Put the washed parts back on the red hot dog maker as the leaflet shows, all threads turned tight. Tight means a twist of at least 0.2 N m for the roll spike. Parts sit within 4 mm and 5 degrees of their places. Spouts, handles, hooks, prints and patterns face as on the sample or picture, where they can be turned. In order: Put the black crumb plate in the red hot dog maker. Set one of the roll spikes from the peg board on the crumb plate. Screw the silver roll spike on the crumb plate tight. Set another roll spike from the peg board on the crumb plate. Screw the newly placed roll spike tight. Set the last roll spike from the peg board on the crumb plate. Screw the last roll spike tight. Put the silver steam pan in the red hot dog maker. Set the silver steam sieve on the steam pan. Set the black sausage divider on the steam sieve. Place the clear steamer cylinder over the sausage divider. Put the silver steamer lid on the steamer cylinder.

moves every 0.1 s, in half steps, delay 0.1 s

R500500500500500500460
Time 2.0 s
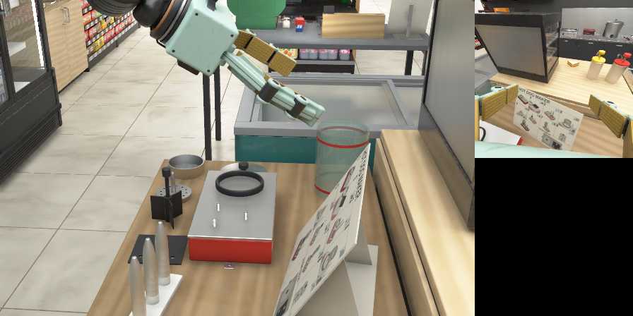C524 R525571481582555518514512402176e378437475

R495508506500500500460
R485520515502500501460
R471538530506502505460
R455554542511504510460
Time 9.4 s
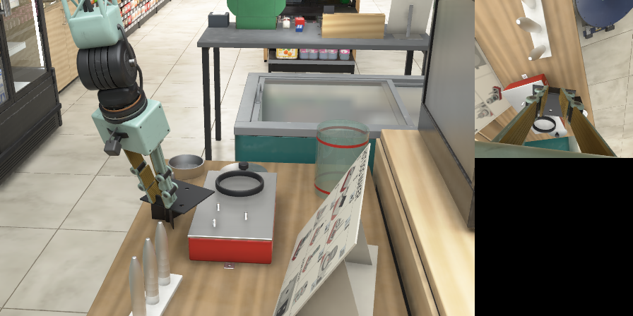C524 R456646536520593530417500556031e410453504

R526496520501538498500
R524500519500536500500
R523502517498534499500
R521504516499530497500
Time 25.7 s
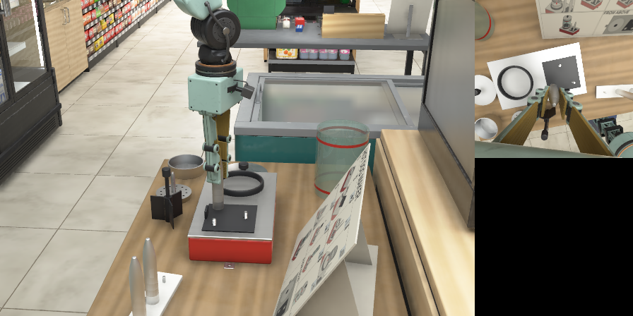C524 R485646563499600499458499409026e421469531

R502502501501584498500
R502502501501584498500
R502502501501586498500
R502502501501586498500
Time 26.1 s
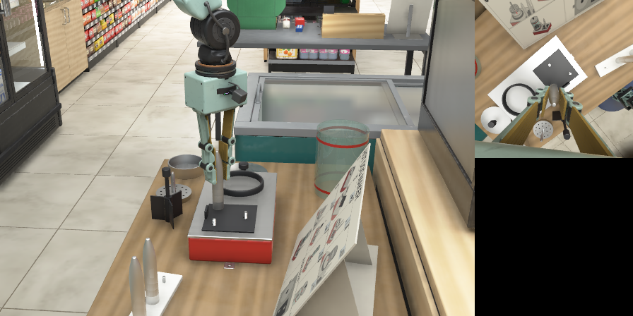C524 R485646563500600500421499439026e421469531

R502502501501584498500
R502502501501584498500
R502502501501586498500
R502502501500586500500
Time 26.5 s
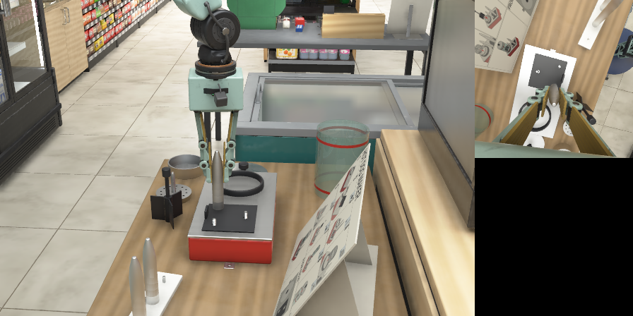C524 R485646563499600500400499505026e421469531

R502502501500584500500
R502502501498584499500
R502502501498584499500
R502502501499586497500
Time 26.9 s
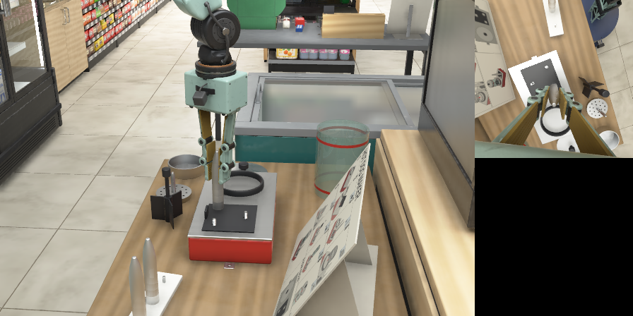C524 R485646563499600500422499562026e421469531

R502502501501586498500
R502502501501584498500
R502502501500584500500
R502502501500586500500
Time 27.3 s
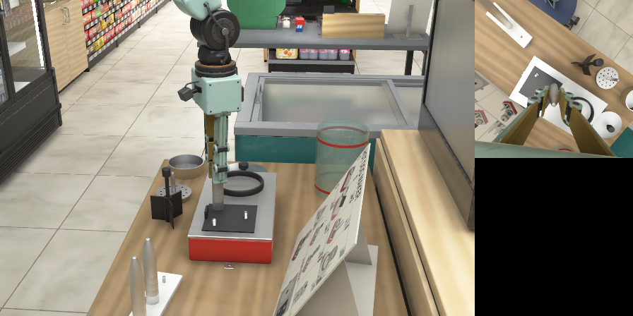C524 R485646563500600500473500596026e421468531

R503502499500586500500
R503502499498584499500
R502502501498584499500
R502502501498584499500
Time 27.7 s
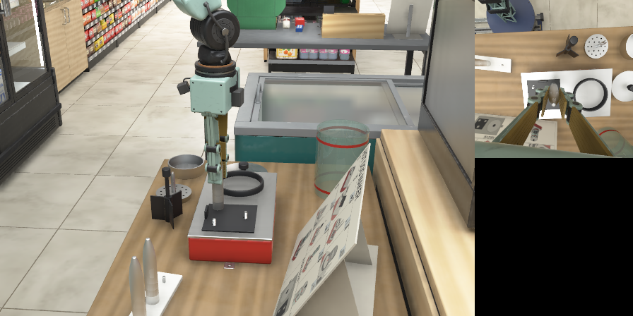C524 R485646563500600500534500594026e421468531

R503502499500586500500
R503500499500586500500
R503500499500584500500
R502500501500584500500
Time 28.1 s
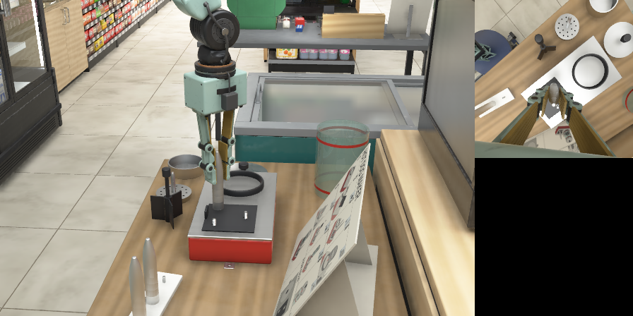C524 R485646563500600500583500556026e421468531

R503500499500584500500
R503500499500586500500
R503500499500586500500
R502500501500584500500
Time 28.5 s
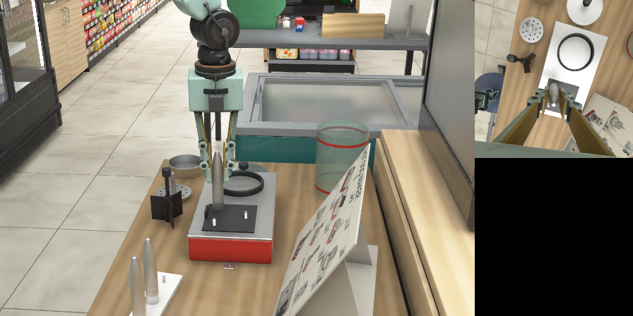C524 R485646563500600500600500497026e421468531

R502500501500584500500
R503500499500584500500
R503500499500566500500
R503500499500534500500
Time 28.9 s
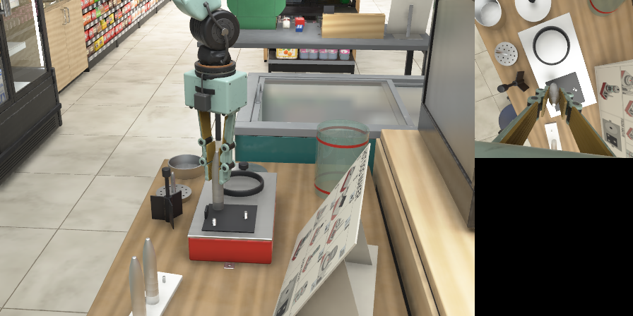C524 R485646563500600500580500439026e421468531

hold
hold
R500500500
hold
hold
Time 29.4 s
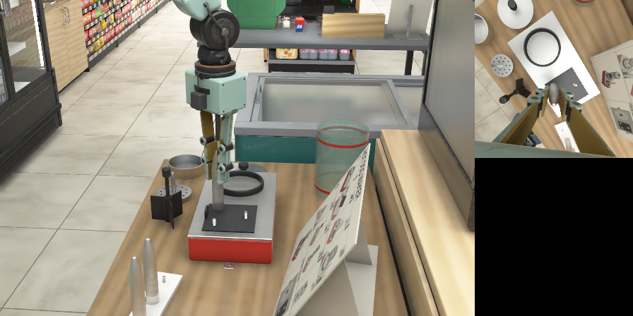C524 R485646563500600500570500428026e421468531

hold
R500500500500500500510
R500500500500500500509
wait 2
R500500500500498500500
R500500500500472500500
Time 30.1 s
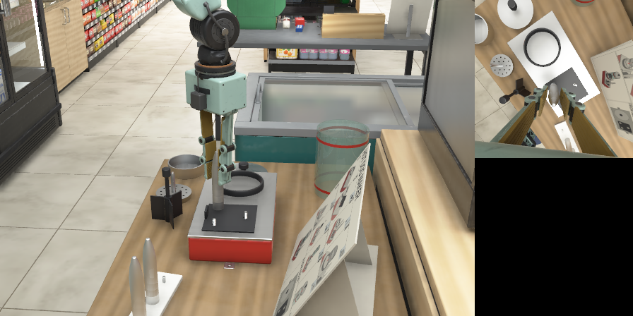C524 R485646563500600500570500428035e421468531

R500500500500440500500
R500500500500422500500
R501500498500418500500
R501500498500416500500
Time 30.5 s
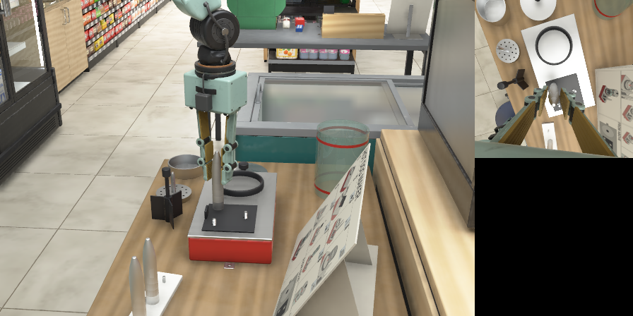C524 R485646563500600500591500458035e421468531

R500500500500416500500
R499500502500418500500
R500500500500418500500
R500500500500418500500
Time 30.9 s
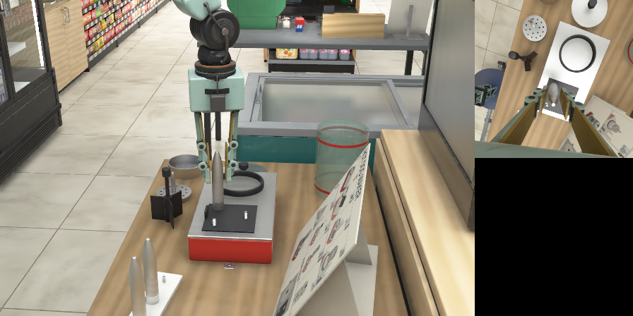C524 R485646563500600500598500519035e421468531

R500500500500416500500
R500500500500416500500
R500500500500418500500
R500500500500418500500
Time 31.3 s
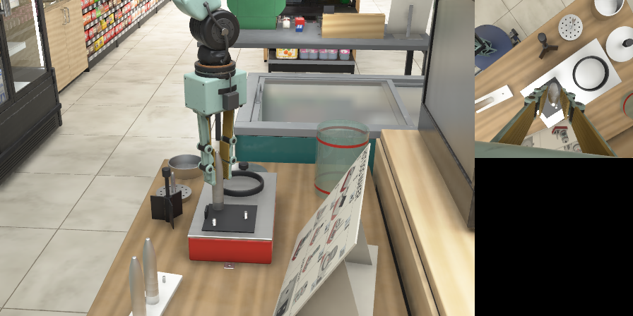C524 R486646563500600500569500573035e421468531

R500500500500418500500
R500500500500418500500
R500500500500418500500
R500500500500416500500
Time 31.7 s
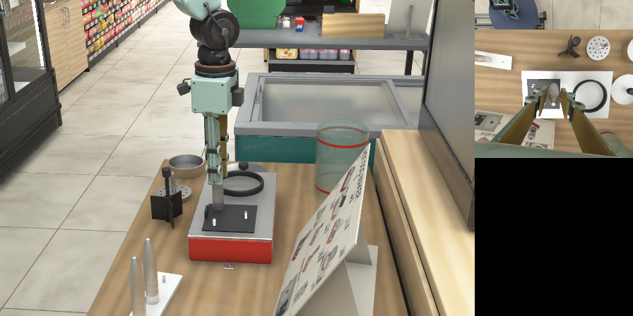C524 R486646563500600500515500599035e421468531

R500500500500416500500
R500500500500418500500
R500500500500418500500
R500500500500418500500
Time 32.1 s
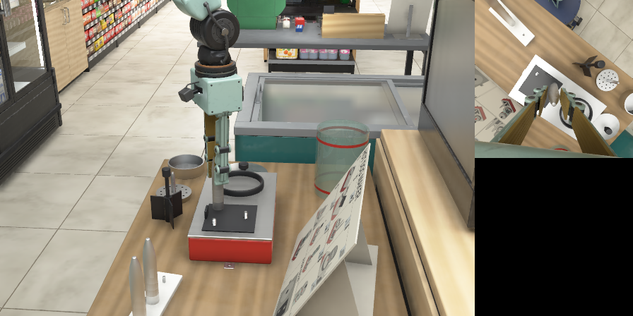C524 R486646563500600500454500589035e421468531

R500500500500418500500
R500500500500418500500
R500500500500416500500
R500500500500416500500
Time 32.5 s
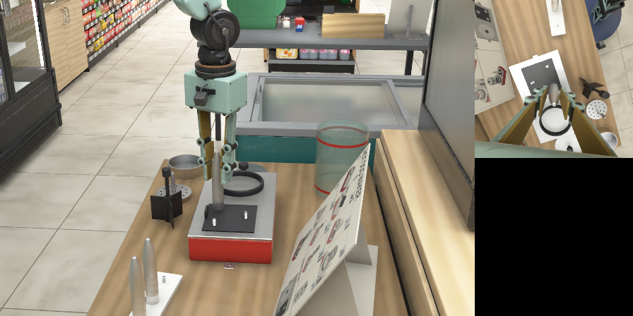C524 R486646563500600500415500553035e421468531

R500500500500418500500
R500500500500418500500
R500500500500418500500
R500500500500418500500
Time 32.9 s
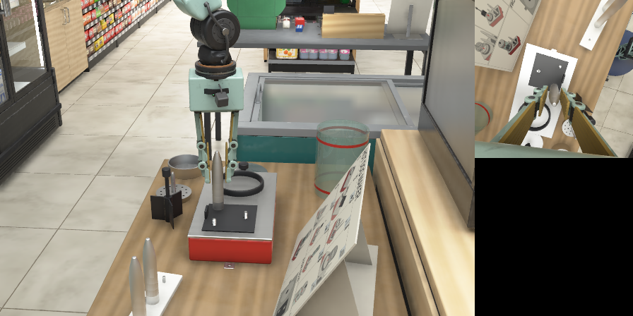C524 R486646563500600500401500486035e421469531

R500500500500416500500
R500500500500416500500
R500500500500418500500
R500500500500418500500
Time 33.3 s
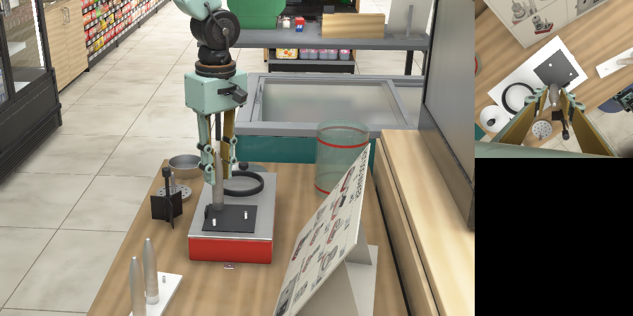C524 R485646563500600500428500431035e421469531

R500500500500418500500
R500500500500418500500
R500500500500418500500
R501500498500432500500
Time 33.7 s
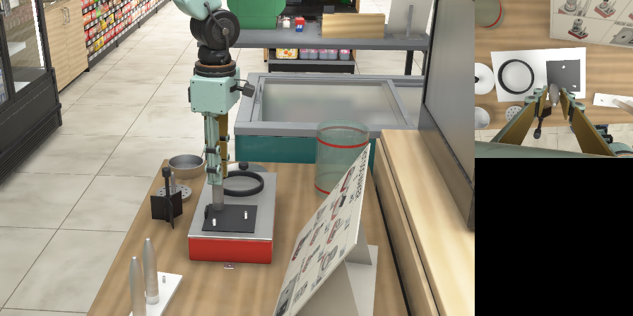C524 R485646563500600500473500404035e421469531

R501500498500464500500
R500500500
hold
R500500500500502500465
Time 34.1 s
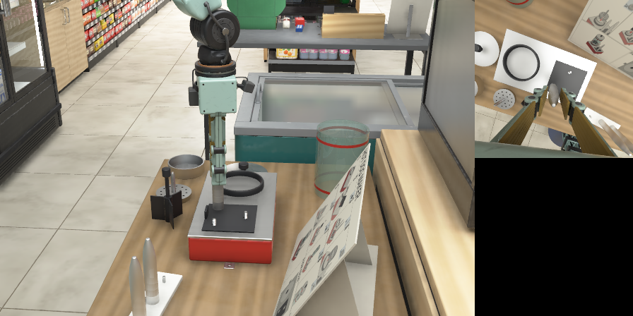C524 R486646563500600499512500401035e421469531

hold
hold
hold
R500500500500516500500
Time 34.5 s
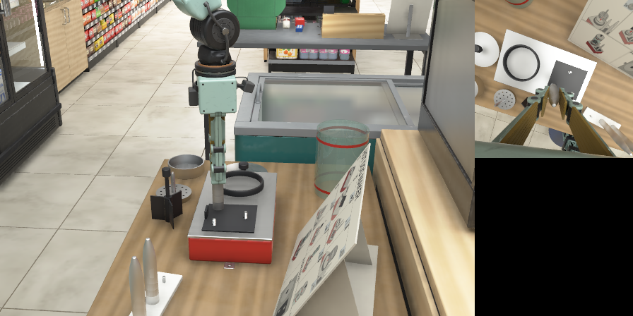C524 R486646563500600500511500401026e421469531

R500500500500548500500
R500500500500572500500
R500500500500582500500
R500500500500584500500
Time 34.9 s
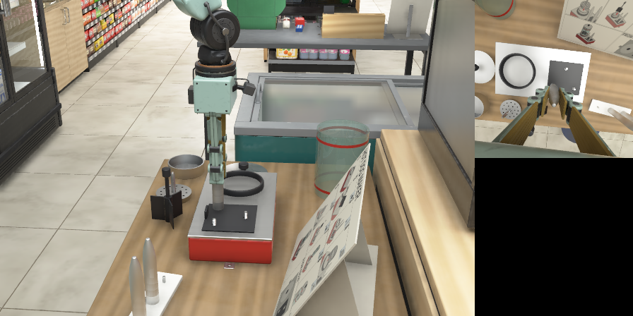C524 R486646563500600500481500402026e421469531

R500500500500584500500
R500500500500582500500
R500500500500582500500
R502500501500582500500
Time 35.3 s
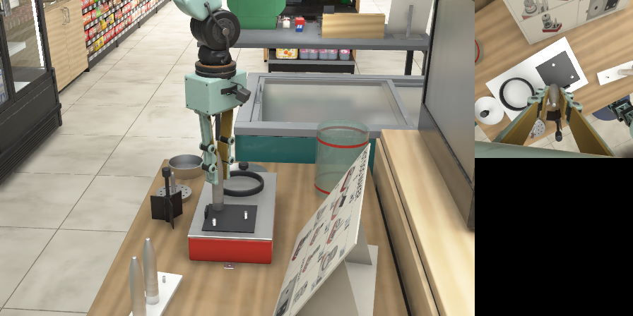C524 R486646563500600500427500431026e421469531

R502500501500582500500
R502500501500584500500
R502500501500584500500
R502500501500582500500
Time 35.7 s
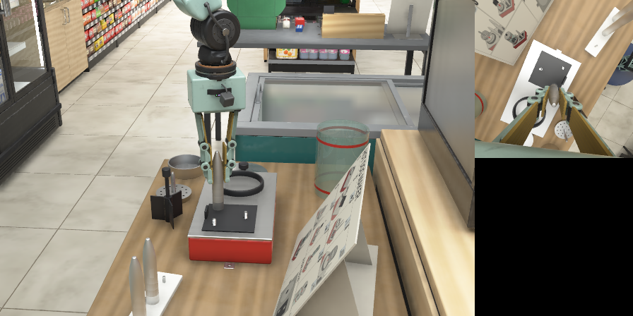C524 R485646563499600500402499478026e421469531

R502500501500582500500
R502500501500584500500
R502500501498584499500
R504500502498582499500
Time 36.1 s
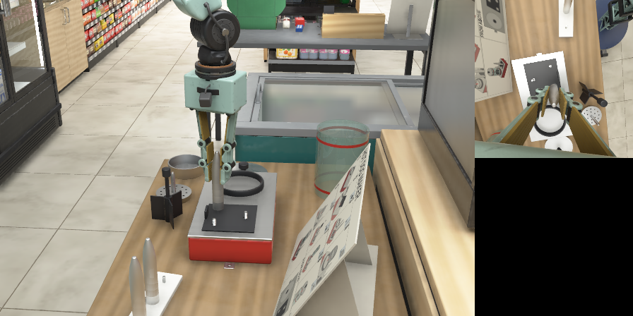C524 R485647563499600500411499546026e421469531

R504500502500582500500
R504500502501584498500
R504500502499584497500
R504500502499582497500
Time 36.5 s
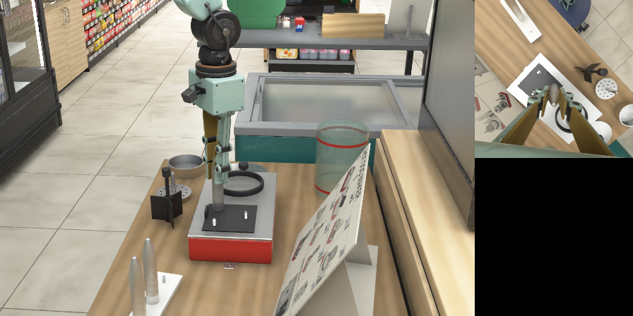C524 R485647563499600500455500589026e421469531

R504500500499582497500
R504500500499582497500
R504500500500584500500
R504500500500584500500
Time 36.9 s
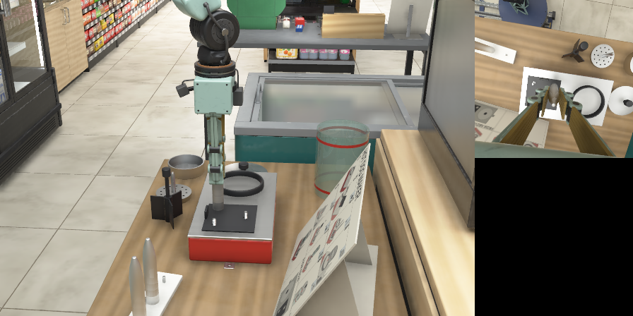C524 R485647563500600500507500600026e421469531

R504500500498582499500
R503500499499582497500
R503500499498582499500
R503500499500584500500
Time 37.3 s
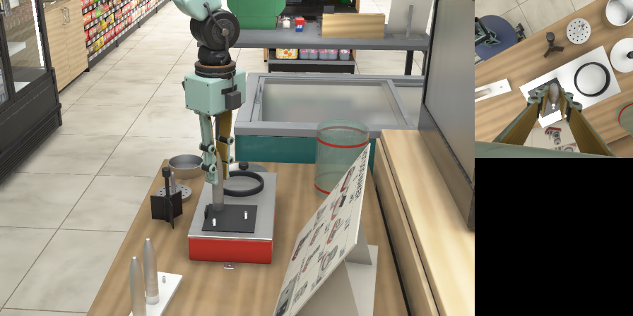C524 R485647563500600500570500572026e421469531

R503500499500584500500
R503500499500582500500
R503500499498582499500
R503500499498584499500
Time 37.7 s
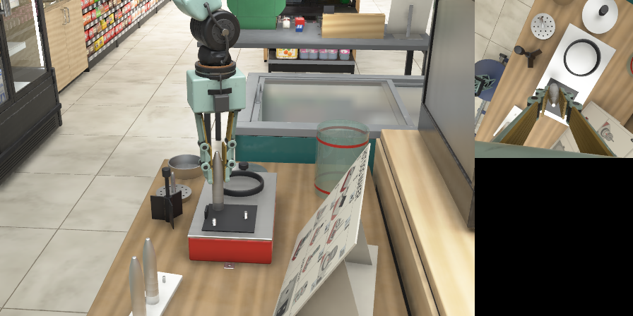C524 R485647564500600500598500518026e421469531

R501500498500582500500
R501500498501582498500
R501500498500584500500
R501500498498578499500
